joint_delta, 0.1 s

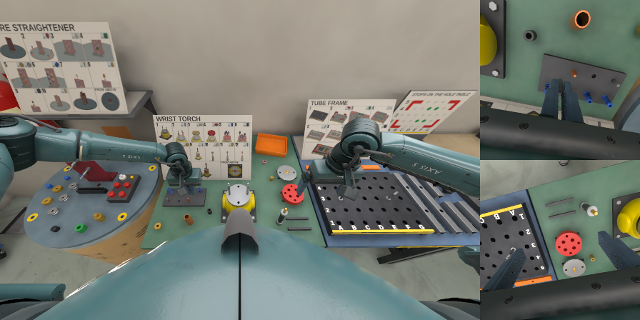R joints 59 62 -68 127 -104 93 -119, 353 -239 226, 0 1 -100, 0 100 1, 110. L joints 85 38 -122 97 -99 56 -117, 434 192 88, 0 -1 -100, -1 100 -1, 7. Torso joints 501. Base. Head 0 49. Camera 107 0 646, 66 0 -75, 0 -100 0

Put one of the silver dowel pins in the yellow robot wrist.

R500500500500500500500500 L508439527496514533549493 B500500500 E500500
